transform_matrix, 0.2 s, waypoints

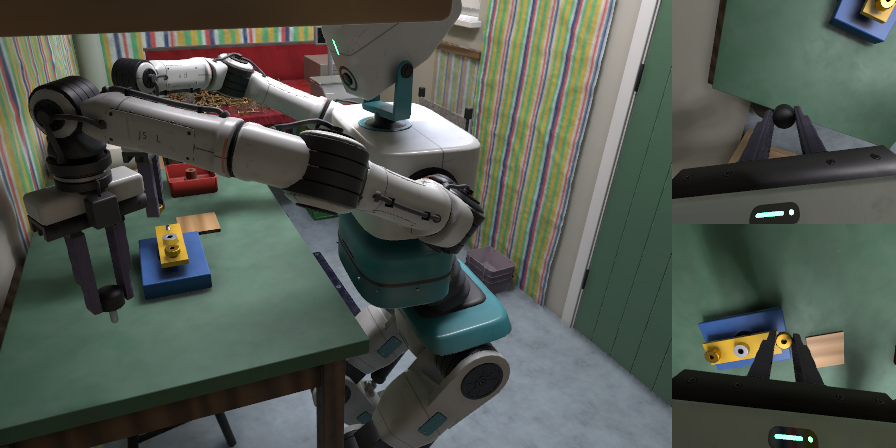R 512 -110 102, 0 0 -100, -24 -97 0, 26. L 559 261 145, 0 -1 -100, -83 -55 0, 35. Base. Camera 429 913 561, -25 -85 -46, -96 27 1
right matrix: 0.970 -0.244 0.000 0.512 -0.244 -0.970 0.000 -0.110 0.000 0.000 -1.000 0.102; gripper: 0.026
left matrix: 0.551 -0.834 0.005 0.559 -0.834 -0.551 -0.005 0.261 0.007 -0.001 -1.000 0.145; gripper: 0.035
base: 0.000 0.000 0.000

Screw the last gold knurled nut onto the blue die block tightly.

right matrix: 0.979 0.205 0.000 0.496 0.205 -0.979 0.000 -0.087 0.000 0.000 -1.000 0.101; gripper: 0.015
left matrix: 0.551 -0.834 0.006 0.559 -0.834 -0.551 -0.006 0.261 0.008 -0.002 -1.000 0.146; gripper: 0.024
